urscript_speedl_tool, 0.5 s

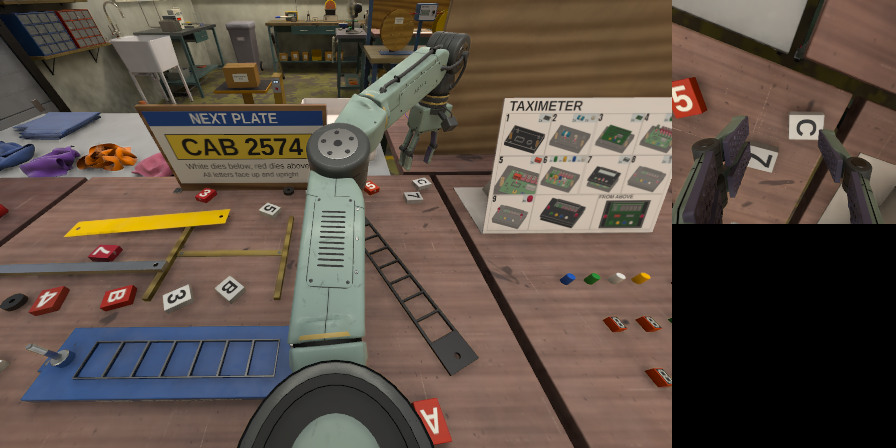R 229 333 593, 0 100 0, 93 0 36, 64. Base. Head 0 45. Camera 421, 0 71 71, 100 0 0

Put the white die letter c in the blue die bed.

speedl(in_tool([-0.019, 0.036, 0.027, 0.00, 0.00, 0.00]), a=5)
rq_move(120)
set_base([0.000, 0.000, 0.000])
set_head([0.00, 0.00])
